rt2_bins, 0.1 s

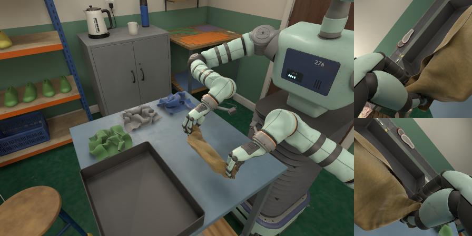R 560 -106 97, 34 0 -94, 94 0 34, 0, tips 11 32 105, 18 42 105, 2 41 105. L 562 103 99, 34 0 -94, -94 7 -34, 0, tips 13 -29 105, 18 -42 105, 4 -40 105. Base. Camera 881 332 576, -42 -68 -60, -85 53 -1

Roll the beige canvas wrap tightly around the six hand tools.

0 131 128 128 128 117 128 255 128 128 128 128 128 128 128 128 128 131 128 127 128 118 130 255 128 128 128 128 128 128 128 128 128 128 128 128
